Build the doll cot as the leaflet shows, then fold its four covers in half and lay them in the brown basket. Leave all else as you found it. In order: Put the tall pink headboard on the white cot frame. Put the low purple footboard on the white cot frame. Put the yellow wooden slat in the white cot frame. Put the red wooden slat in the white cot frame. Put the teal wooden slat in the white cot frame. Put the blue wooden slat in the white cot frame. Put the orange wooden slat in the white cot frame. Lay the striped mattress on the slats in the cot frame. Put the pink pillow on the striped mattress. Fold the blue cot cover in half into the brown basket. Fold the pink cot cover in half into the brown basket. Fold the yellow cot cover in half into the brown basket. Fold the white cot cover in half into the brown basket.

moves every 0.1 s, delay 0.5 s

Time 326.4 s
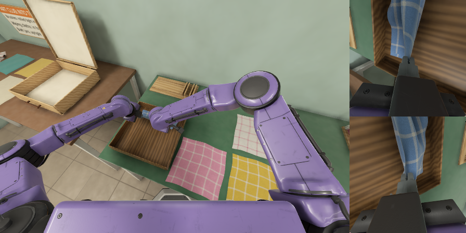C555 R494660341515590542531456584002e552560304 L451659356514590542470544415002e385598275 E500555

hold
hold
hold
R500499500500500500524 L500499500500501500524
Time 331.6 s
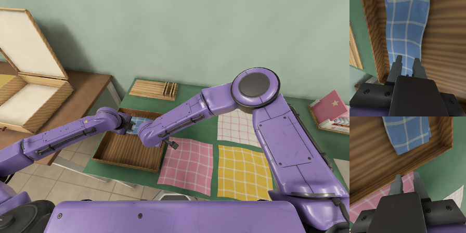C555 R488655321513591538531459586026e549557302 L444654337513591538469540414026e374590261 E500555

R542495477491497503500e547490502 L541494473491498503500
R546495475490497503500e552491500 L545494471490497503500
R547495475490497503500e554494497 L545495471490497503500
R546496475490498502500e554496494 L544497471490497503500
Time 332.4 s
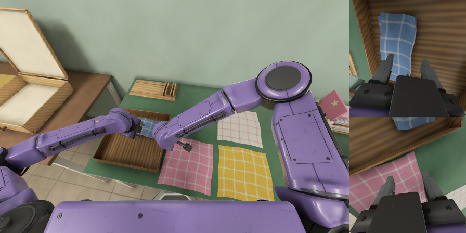C555 R499653315509595531530468590062e563553303 L455653329510595531470532410062e379593268 E500555

R546505474490497502500 L544504471490497503500e541507531
R545504475490497502500 L544504470491498503500e542505529
R545504474490498503500 L544504470490497503500e544504527
R543504476490498502500 L542503472491498502500e542504522
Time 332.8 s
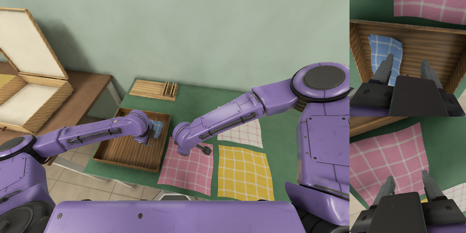C555 R517653305505598519527480594062e582552300 L473653317505598518472519406062e388597280 E500555

R530503482493498502500 L529502480493498501500
L515501490
R504500497
L499500500500500500500
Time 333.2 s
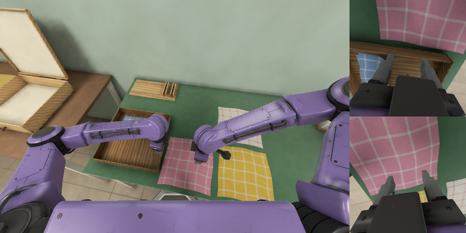C555 R532654296501600508524492597062e600554293 L488654307501600507475507403062e402600290 E500555

L499500500
hold
hold
hold
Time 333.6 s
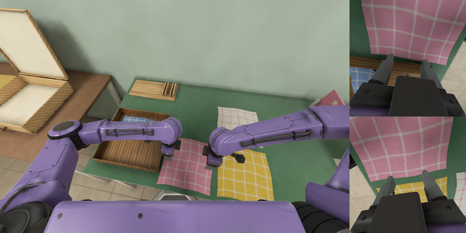C555 R541655291498600500522500597062e613557283 L496655301499600500477500403062e412601296 E500555

hold
R499500500
R499500500
hold
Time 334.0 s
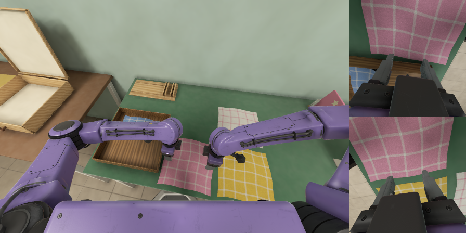C555 R542655291499600500522500597062e614557282 L497655301499600500477500403062e413601296 E500555

hold
hold
R500511497 L500511497
R501522495 L501522495
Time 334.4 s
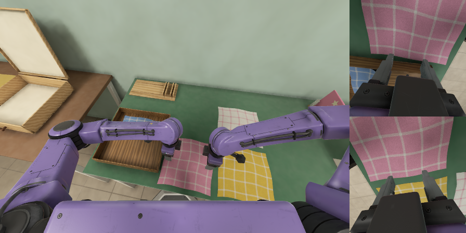C555 R542655291499600500522500597062e614557282 L497655301499600500477500403062e414601296 E500555

R501531495 L501531495e500519491
R500532497 L500533497e500521490
R500529499 L500530499e500519490
R500525499 L500526500
R500519500 L500519500
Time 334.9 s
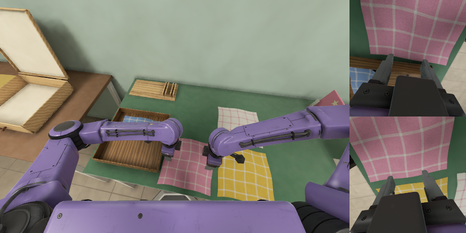C555 R542657290499600500522500597062e614557283 L497657301499600500477500403062e414601296 E500555

R500513500 L500513500
R500508500 L500508500
R500505500 L500505500
hold
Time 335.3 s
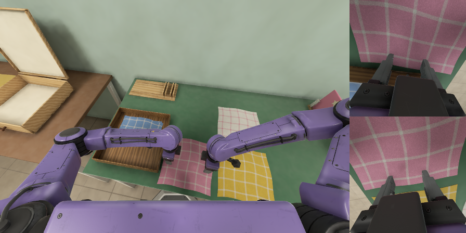C555 R542667289499600500522500597062e611563287 L497667299499600500477500403062e414607293 E500555

hold
R500503500500500500497 L500503500500500500497
hold
R500503500500500500497 L500503500500500500497
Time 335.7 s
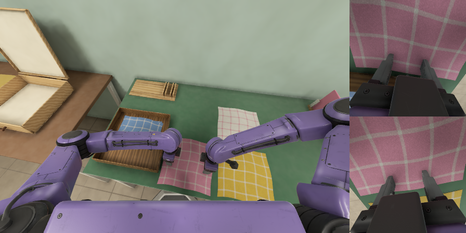C555 R542672289499600500522500597062e609566289 L497672300499600500477500403062e414610292 E500555

hold
R500503501500500500497 L500503501500500500497
hold
R500503501500500501497 L500503501500500500497
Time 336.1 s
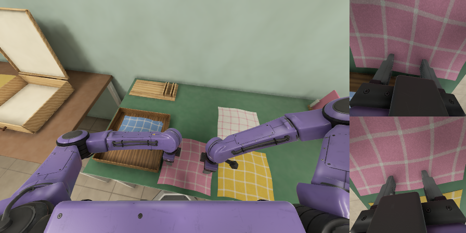C555 R542672290499600500522500597060e609566290 L497672300499600500477500403060e414610292 E500555

hold
R500503501500500501497 L500503501500500500497
hold
R500503501500500500497 L500502501500499500497
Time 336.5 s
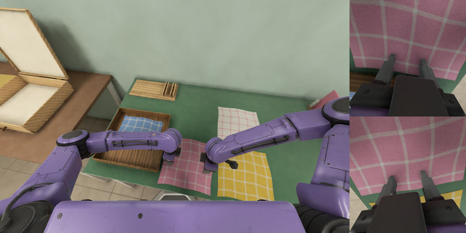C555 R542672290500600500522500597055e609566290 L497672300499600500477500403055e414610292 E500555

hold
R500503501500500500497 L500503501500500500497
hold
R500503501500500500497 L499503501500500500497
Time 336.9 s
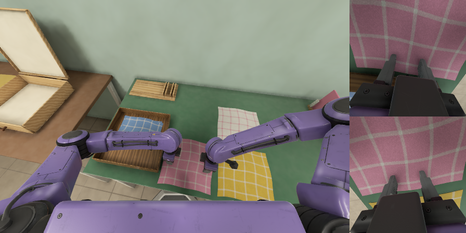C555 R542672290499600500522500597051e609566290 L497672300499600500477500403051e414610292 E500555

hold
R501503501500500501497 L499503501500500500497
hold
R500503501500500501497 L500503501500500500497
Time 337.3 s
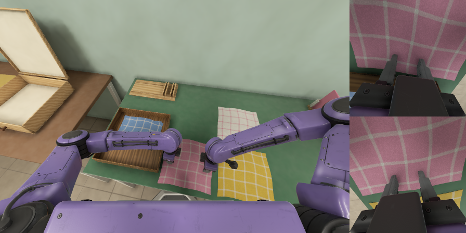C555 R542672290500600500522500597047e609566290 L497672300499600500477500403046e414610292 E500555

hold
R500503501500500500497 L500503501500500500497
hold
R501503501500500500497 L499503501500500500497
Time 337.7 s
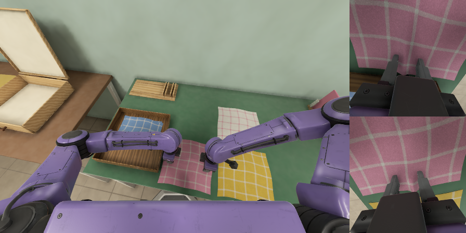C555 R542672290499600500522500597042e609566290 L497672300500600500477500403041e414610292 E500555

hold
R501503501500500500497 L499503501500499500497
Re502504499
R500503501500501500497 L500503501500500500497
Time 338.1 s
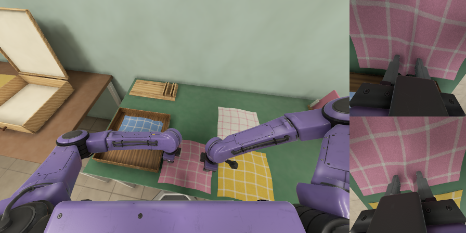C555 R542672290499600500522500598038e609566290 L497672300500600500477500403037e414610292 E500555

hold
R501503501500500500497 L500503501500500500497
hold
R501503501500500501497 L500503501500500500497
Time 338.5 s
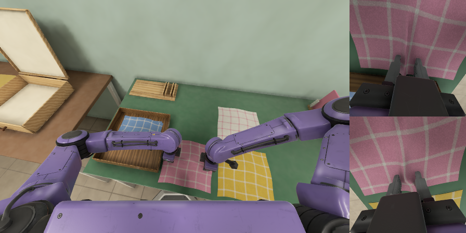C555 R542672290500600500522500598034e609566290 L497672300500600500477500403032e414610292 E500555

hold
R500503501500500500497 L500503501500500500497
hold
R500503500500500500497 L499503501500500500497
